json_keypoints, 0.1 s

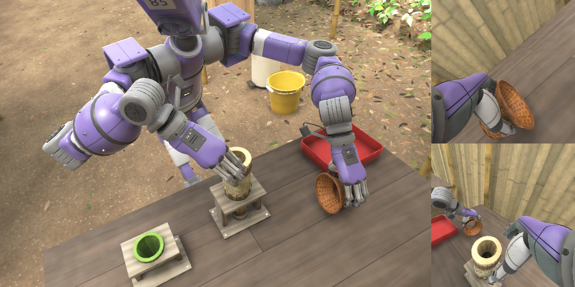R 549 -158 1048, -9 36 -93, 97 25 0, 88, tips 15 -5 125, 21 98 125, 4 99 125, -12 99 122. L 682 114 854, 0 0 -100, -96 29 0, 73, tips 15 -3 124, 20 -89 126, 4 -93 125, -13 -93 121. Base. Camera 928 -364 1537, -63 32 -71, 54 83 -10
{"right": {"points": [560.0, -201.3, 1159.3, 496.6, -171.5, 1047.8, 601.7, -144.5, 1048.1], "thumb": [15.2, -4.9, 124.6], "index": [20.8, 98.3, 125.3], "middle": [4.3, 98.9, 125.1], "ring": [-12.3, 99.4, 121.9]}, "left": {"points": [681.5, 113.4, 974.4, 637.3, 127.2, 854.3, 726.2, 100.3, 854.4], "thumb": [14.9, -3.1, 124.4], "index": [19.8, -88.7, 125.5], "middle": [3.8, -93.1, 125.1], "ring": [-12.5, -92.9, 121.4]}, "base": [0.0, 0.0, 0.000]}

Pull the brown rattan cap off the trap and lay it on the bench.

{"right": {"points": [553.0, -167.6, 1171.0, 493.5, -156.5, 1054.0, 598.2, -127.6, 1053.9], "thumb": [15.6, -5.5, 124.6], "middle": [4.4, 99.4, 125.1], "ring": [-12.3, 99.6, 121.9]}, "left": {"points": [681.1, 112.9, 956.4, 643.7, 125.8, 836.3, 719.9, 102.7, 836.5], "thumb": [14.4, -9.0, 124.4], "index": [20.3, -86.2, 125.5], "middle": [3.8, -91.6, 125.1], "ring": [-12.6, -92.4, 121.4]}}
